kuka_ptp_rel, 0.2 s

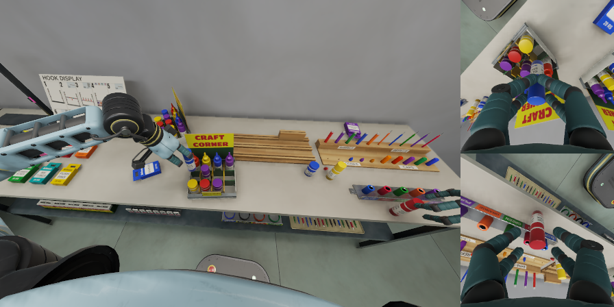R joints 111 100 -118 81 -75 70 32, 390 -586 114, 27 20 -94, -59 81 0, 48, tips 19 -32 131, 19 32 131, -19 32 131, -19 -31 131. L joints 77 78 -74 136 -97 75 116, 405 213 198, 29 -20 -94, 53 84 -2, 0, tips 18 7 130, 19 -6 131, -19 -23 131, -19 21 131. Torso joints 662. Base. Camera 127 10 596, 62 9 -78, 15 -99 0

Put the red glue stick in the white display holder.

R: PTP_REL {A1 -0.88, A2 -0.45, A3 -1.00, A4 -0.37, A5 0.87, A6 -1.71, A7 -0.58}
R: GRIP(36.5)
R: SET_thumb({thumb_x 0.0, thumb_y 6.4, thumb_z -1.0})
R: SET_index({index_x 0.0, index_y -5.0, index_z -0.6})
R: SET_middle({middle_x 0.0, middle_y -5.0, middle_z -0.6})
R: SET_ring({ring_x 0.0, ring_y 5.0, ring_z -0.6})
L: PTP_REL {A1 -3.96, A2 -0.24, A3 -2.69, A4 -0.42, A5 -5.48, A6 -3.96, A7 0.55}
